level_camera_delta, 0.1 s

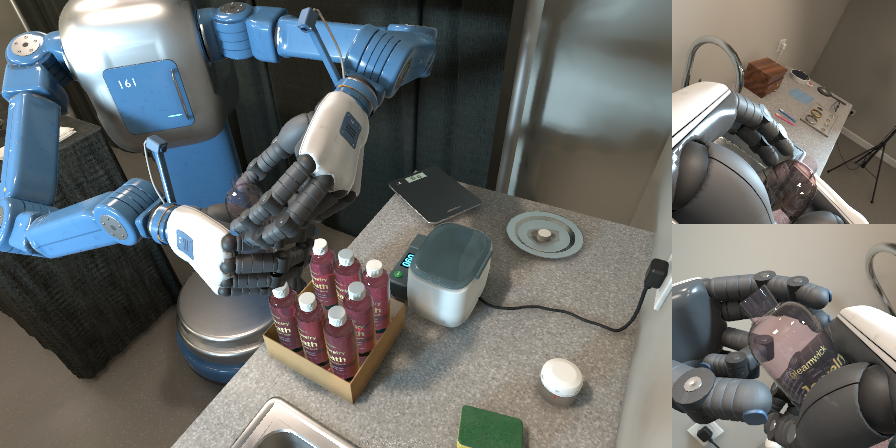R -88 416 477, 93 27 24, 29 -15 -95, 0, tips 22 56 175, 31 70 177, 6 65 176, -17 70 173, -38 71 154. L -151 342 465, -83 53 -16, -19 0 98, 84, tips 21 -14 177, 34 -119 178, 9 -120 178, -14 -57 94, -30 -55 84. Camera 749, -6 64 76, 100 10 0

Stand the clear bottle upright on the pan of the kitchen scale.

R500500500500500500500t502517495i498486494m500497498r500500500l503497499 L500500500500500500493t500495500i500504500m500505500r500499499l500500500
